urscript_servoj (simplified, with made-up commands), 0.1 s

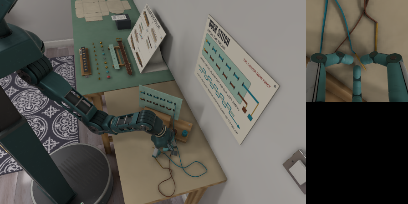R joints 74 42 86 13 -89 164, 252 -521 7, 0 0 -100, -58 81 0, 18, tips 0 -18 136, 15 9 137, -15 8 136. Torso joints 504. Base. Camera -194 -753 889, 56 37 -74, 59 -81 4
servoj([1.2955, 0.7247, 1.5015, 0.2222, -1.5577, 2.8668])
rq_move(224)
set_thumb([0.000, -0.018, 0.136])
set_index([0.015, 0.009, 0.137])
set_middle([-0.015, 0.008, 0.136])
set_torso([0.504])
set_base([0.000, 0.000, 0.0000])

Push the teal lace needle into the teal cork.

servoj([1.3191, 0.7413, 1.4872, 0.3265, -1.5972, 2.7366])
rq_move(226)
set_thumb([0.000, -0.017, 0.136])
set_index([0.014, 0.008, 0.137])
set_middle([-0.015, 0.009, 0.137])
set_base([0.000, 0.000, 0.0001])
